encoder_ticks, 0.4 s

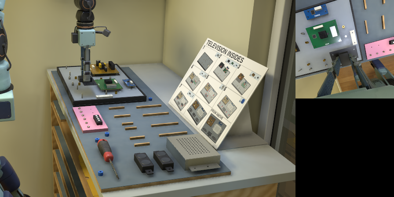R joints -66 22 -44 120 21 45 10, 383 185 113, 0 -1 -100, -1 -100 1, 33. Torso joints 397. Base. Camera 53 -1458 644, 32 88 -35, 95 -32 4
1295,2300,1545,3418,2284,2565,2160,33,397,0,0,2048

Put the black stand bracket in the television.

1200,2365,1578,3326,2320,2603,2284,23,397,0,0,2048
